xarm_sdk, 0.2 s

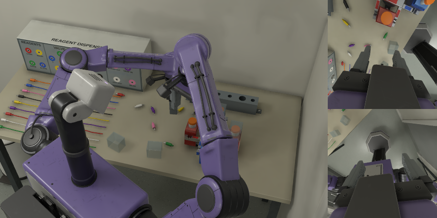R 332 -130 560, 0 0 -100, 0 -100 0, 94. L 568 139 223, 0 0 -100, -82 -58 0, 57. Base. Camera -290 -631 1414, 50 48 -72, 68 -74 -2
right.set_servo_cartesian([332.4, -130.4, 560.3, -180.0, 0.0, 0.0])
right.set_gripper_position(850)
left.set_servo_cartesian([567.6, 138.9, 223.3, -179.8, -0.1, -54.9])
left.set_gripper_position(517)
base.move(0.0, 0.0, 0.0)

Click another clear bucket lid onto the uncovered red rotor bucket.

right.set_servo_cartesian([333.0, -130.7, 560.1, -180.0, 0.0, 0.0])
left.set_servo_cartesian([566.9, 140.0, 222.1, -179.8, -0.1, -54.9])
left.set_gripper_position(635)
base.move(-0.1, 0.0, 0.0)
